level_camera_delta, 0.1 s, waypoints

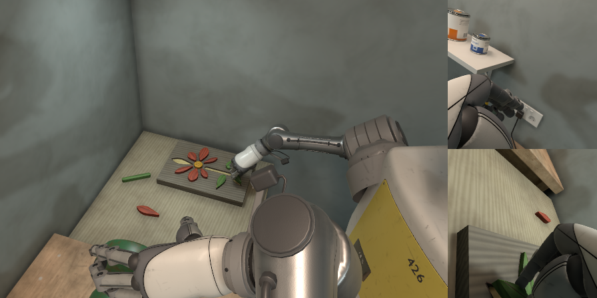R 135 981 885, -23 95 22, -82 -6 -57, 7, tips 16 33 134, 17 64 136, 7 48 69, -11 46 61. L -69 410 251, -43 60 68, 84 0 54, 104, tips 9 10 133, 25 -112 135, 6 -113 135, -11 -113 131. Camera 1039, 6 69 72, 100 -9 0

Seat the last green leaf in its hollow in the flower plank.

R501509499496500497493t501510497i502489497m500500500r500499500 L500500500500500500500
